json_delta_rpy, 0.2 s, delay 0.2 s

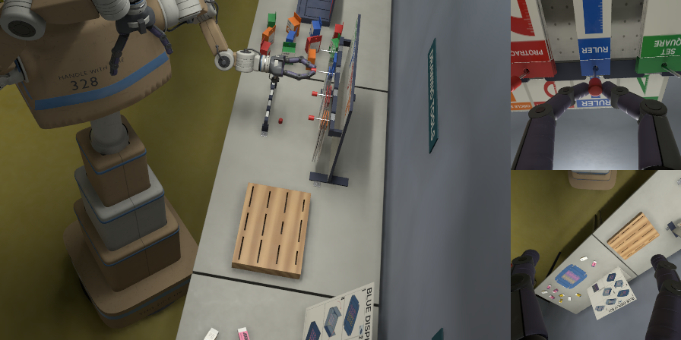R 253 49 702, 9 0 -100, 0 100 0, 126, tips 0 -74 146, 0 74 147. L 166 704 266, 66 75 4, -75 66 0, 11, tips 0 13 146, 0 -14 146. Base. Camera 1230 -344 1729, -45 36 -82, 54 84 7

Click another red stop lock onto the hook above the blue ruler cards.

{"left": {"position": {"x": 0.0, "y": 0.8, "z": 0.4}, "grip": 0.00}}
